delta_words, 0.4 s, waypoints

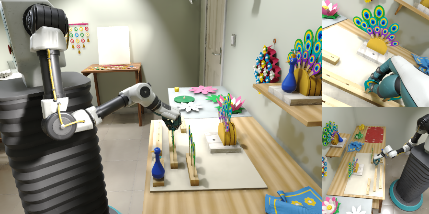R 33 437 911, 8 97 23, 100 -7 -2, 0, tips 15 38 125, 24 52 126, 7 52 126, -10 40 66, -21 39 60. Base. Camera 1332, -1 35 94, 100 4 0

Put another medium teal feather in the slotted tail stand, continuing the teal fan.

R right 4 up 34 away 1 tipaway 1t502517493i497492496m499492495r500500497l500500497 B500500500
